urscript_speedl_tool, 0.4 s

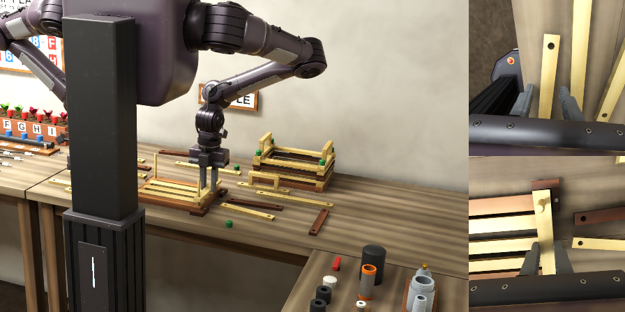R -51 683 1661, 0 100 0, 94 0 -34, 21. L -415 709 1674, 0 100 0, 47 0 88, 40. Base. Camera 1535, 1 33 94, 100 -4 0

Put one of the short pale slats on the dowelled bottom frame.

speedl(in_tool([0.000, 0.001, 0.036, -0.01, -0.01, 0.00]), a=5) # right
rq_move(167) # right
speedl(in_tool([0.000, 0.000, 0.025, 0.01, 0.00, -0.01]), a=5) # left
rq_move(255) # left
set_base([0.000, 0.000, 0.000])
